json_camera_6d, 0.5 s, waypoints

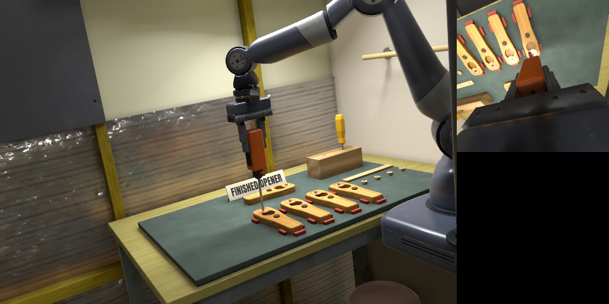R 68 -16 1090, 15 97 21, -88 23 -42, 42. Base. Camera 437, -15 -97 -20
{"arm": {"position": [0.068, -0.016, 1.090], "rotation": [0.451, 0.117, -0.885, -0.879, 0.226, -0.419], "gripper": 0.042}, "base": [0.000, 0.000, 0.000]}

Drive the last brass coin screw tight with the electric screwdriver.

{"arm": {"position": [0.070, -0.008, 1.092], "rotation": [0.461, 0.105, -0.881, -0.873, 0.231, -0.429], "gripper": 0.032}, "base": [0.000, 0.000, 0.000]}
